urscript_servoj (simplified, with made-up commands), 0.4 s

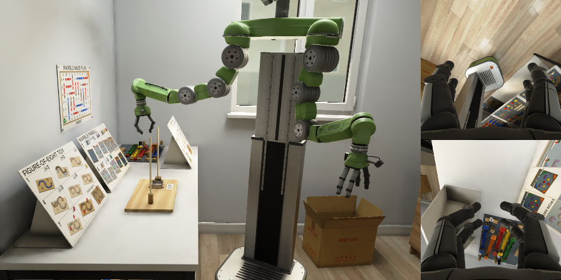R joints 83 27 34 40 48 -139 18, 127 -712 997, -10 10 -99, 65 -75 -14, 33, tips 18 -25 147, 18 25 146, -18 25 147, -18 -25 147. L joints 51 -27 27 111 123 144 -132, 249 401 921, 0 0 -100, 91 -41 0, 126, tips 18 74 147, 18 -74 147, -18 -74 147, -18 74 147. Torso joints 831. Base. Camera 1517 411 1350, -87 -44 -22, -46 89 4
right: servoj([1.4537, 0.4786, 0.5944, 0.6969, 0.8407, -2.4180, 0.3078])
right: rq_move(188)
right: set_thumb([0.018, -0.025, 0.147])
right: set_index([0.018, 0.025, 0.146])
right: set_middle([-0.018, 0.025, 0.147])
right: set_ring([-0.018, -0.025, 0.147])
left: servoj([0.8842, -0.4681, 0.4710, 1.9343, 2.1468, 2.5148, -2.2976])
left: rq_move(0)
left: set_thumb([0.018, 0.074, 0.147])
left: set_index([0.018, -0.074, 0.147])
left: set_middle([-0.018, -0.074, 0.147])
left: set_ring([-0.018, 0.074, 0.147])
set_torso([0.831])
set_base([0.000, 0.000, 0.0000])

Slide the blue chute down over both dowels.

right: servoj([1.4499, 0.4784, 0.5966, 0.6949, 0.8418, -2.4203, 0.3138])
right: set_thumb([0.018, -0.025, 0.146])
right: set_middle([-0.018, 0.025, 0.146])
right: set_ring([-0.018, -0.025, 0.146])
left: servoj([0.8779, -0.4636, 0.4701, 1.9300, 2.1450, 2.5152, -2.2916])
set_base([-0.077, -0.065, 0.0191])
